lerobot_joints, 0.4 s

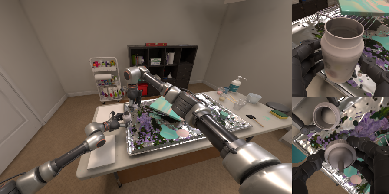R joints 83 4 -59 46 -117 106 -115, 683 -43 236, 0 0 -100, 87 -49 0, 47, tips 0 -33 144, 23 20 146, 0 32 146, -23 23 147. L joints 43 33 -64 100 46 -22 97, 683 22 123, 54 -78 -31, -82 -57 0, 54, tips 0 37 144, 23 -33 146, 0 -35 146, -23 -34 146. Torso joints 542. Base. Camera 138 -18 653, 83 -16 -53, -19 -98 0
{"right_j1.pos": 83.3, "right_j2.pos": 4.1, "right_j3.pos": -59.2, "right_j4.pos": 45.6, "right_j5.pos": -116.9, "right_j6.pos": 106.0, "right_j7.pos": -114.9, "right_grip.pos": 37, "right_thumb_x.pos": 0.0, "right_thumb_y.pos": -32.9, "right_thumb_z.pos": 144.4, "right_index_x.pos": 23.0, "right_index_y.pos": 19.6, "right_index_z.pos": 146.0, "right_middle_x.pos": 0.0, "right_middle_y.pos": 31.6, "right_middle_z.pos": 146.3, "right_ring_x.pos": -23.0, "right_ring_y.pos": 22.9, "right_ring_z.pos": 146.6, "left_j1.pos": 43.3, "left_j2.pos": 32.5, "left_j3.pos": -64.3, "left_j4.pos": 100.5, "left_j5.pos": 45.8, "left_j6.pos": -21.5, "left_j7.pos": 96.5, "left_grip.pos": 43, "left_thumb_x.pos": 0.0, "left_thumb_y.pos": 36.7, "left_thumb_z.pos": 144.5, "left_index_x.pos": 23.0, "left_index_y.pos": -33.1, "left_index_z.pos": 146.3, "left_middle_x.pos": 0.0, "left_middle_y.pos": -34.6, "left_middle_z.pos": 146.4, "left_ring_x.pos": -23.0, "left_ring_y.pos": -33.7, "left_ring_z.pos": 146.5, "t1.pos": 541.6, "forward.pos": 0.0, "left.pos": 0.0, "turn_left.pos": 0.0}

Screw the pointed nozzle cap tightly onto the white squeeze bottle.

{"right_j1.pos": 83.3, "right_j2.pos": 4.0, "right_j3.pos": -59.1, "right_j4.pos": 45.9, "right_j5.pos": -116.8, "right_j6.pos": 106.3, "right_j7.pos": -114.6, "right_grip.pos": 25, "right_thumb_x.pos": 0.0, "right_thumb_y.pos": -12.2, "right_thumb_z.pos": 138.8, "right_index_x.pos": 23.0, "right_index_y.pos": 8.8, "right_index_z.pos": 142.4, "right_middle_x.pos": 0.0, "right_middle_y.pos": 20.6, "right_middle_z.pos": 144.3, "right_ring_x.pos": -23.0, "right_ring_y.pos": 12.0, "right_ring_z.pos": 143.5, "left_j1.pos": 42.6, "left_j2.pos": 26.7, "left_j3.pos": -63.4, "left_j4.pos": 97.7, "left_j5.pos": 40.8, "left_j6.pos": -23.7, "left_j7.pos": 98.7, "left_grip.pos": 31, "left_thumb_x.pos": 0.0, "left_thumb_y.pos": 10.6, "left_thumb_z.pos": 137.2, "left_index_x.pos": 23.0, "left_index_y.pos": -19.6, "left_index_z.pos": 143.4, "left_middle_x.pos": 0.0, "left_middle_y.pos": -20.1, "left_middle_z.pos": 143.5, "left_ring_x.pos": -23.0, "left_ring_y.pos": -19.6, "left_ring_z.pos": 143.5, "t1.pos": 541.2, "forward.pos": 0.0, "left.pos": -0.3, "turn_left.pos": 0.0}
